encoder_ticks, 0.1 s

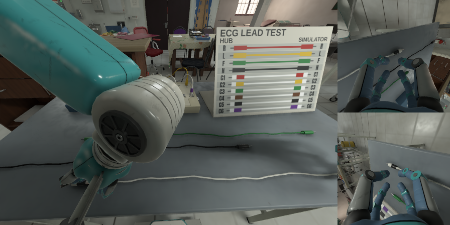R joints 76 71 -127 133 44 -84 42, 256 -460 904, 6 -61 -79, 64 63 -44, 29, tips 0 -21 123, 22 0 123, 0 21 123, -21 0 123. L joints 80 14 -106 110 80 -99 64, 260 145 904, 7 60 -79, -62 65 44, 29, tips 0 21 123, 22 0 123, 0 -22 123, -21 0 123. Torso joints 548. Base. Head -2 41. Camera 160 -3 1149, 75 -3 -66, -4 -100 0
2910,2861,607,3562,2552,1091,2530,29,0,-21,123,22,0,123,0,21,123,-21,0,123,2963,2206,843,3303,2963,920,2774,29,0,21,123,22,0,123,0,-22,123,-21,0,123,548,0,0,2048,2021,2519

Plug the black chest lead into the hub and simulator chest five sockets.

2896,2872,611,3555,2537,1097,2518,30,0,-22,123,22,0,123,0,21,123,-21,0,123,2958,2220,831,3317,2949,928,2778,29,0,21,123,22,0,123,0,-22,123,-22,0,123,547,0,0,2048,2022,2518
